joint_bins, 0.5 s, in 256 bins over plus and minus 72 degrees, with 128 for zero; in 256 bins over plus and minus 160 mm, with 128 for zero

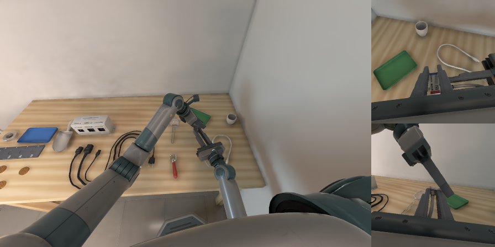R joints -20 -5 3 121 40 -21 145, 549 -189 135, 98 17 -9, 15 -98 -14, 19. L joints 40 -8 -44 80 -135 84 -26, 589 -228 132, 3 -59 -81, -98 -17 9, 24. Torso joints 877. Camera 129 -20 747, 62 -15 -77, -24 -97 0

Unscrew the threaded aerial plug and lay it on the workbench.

128 133 125 128 125 132 123 0 128 128 128 128 128 128 128 0 128
